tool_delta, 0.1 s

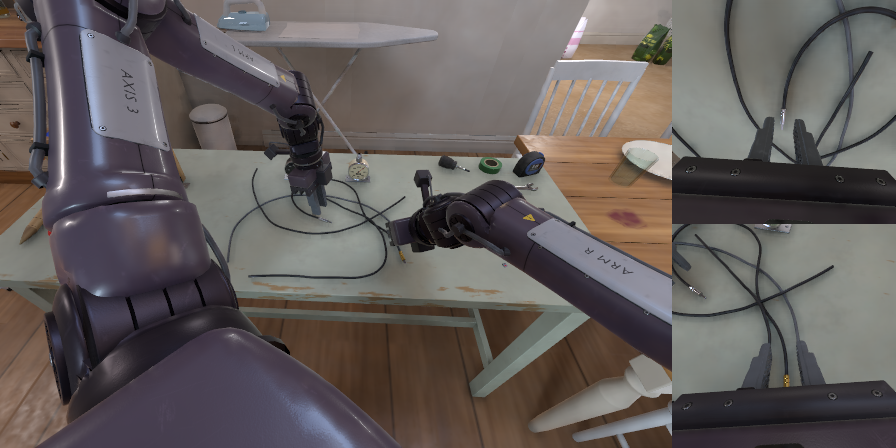R 141 496 448, -17 78 60, 96 0 27, 28. L -41 499 536, 15 99 -7, 43 0 90, 22. Camera 547, 0 72 69, 100 0 0

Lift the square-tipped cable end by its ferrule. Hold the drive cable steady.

R500500499 L499500499
